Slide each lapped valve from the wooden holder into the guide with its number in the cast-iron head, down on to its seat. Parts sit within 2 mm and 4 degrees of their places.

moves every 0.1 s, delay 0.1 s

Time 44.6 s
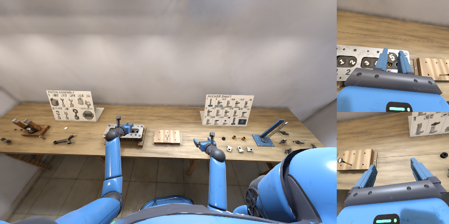C547 R561684352492565576599500510094e548651230 L426678380510559580599500488029e441651256

L500510499
L500511499
L500515500
L500519500
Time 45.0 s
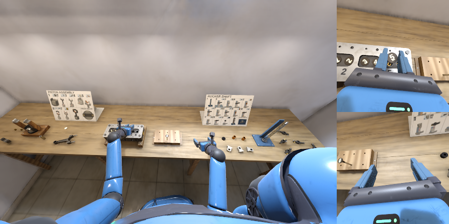C547 R561684352492565576599500510094e548651230 L426683380510559580599500488029e441651256

L500521500
L500520499
L500515499
L500510500499500499511
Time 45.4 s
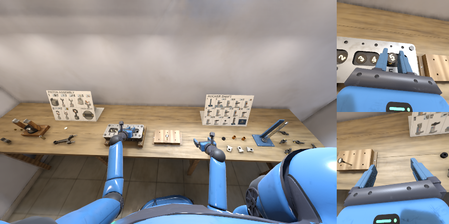C547 R561684352492565576599500510094e548651230 L426692380510559580599500488029e441651256

L500504500
L500501500500500500500
hold
hold
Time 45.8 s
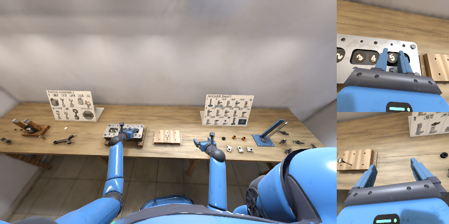C547 R561684352492565576599500510094e548651230 L426694380510560580599499488036e441651257

hold
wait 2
L500494499
L503488499
L514483497500503500500
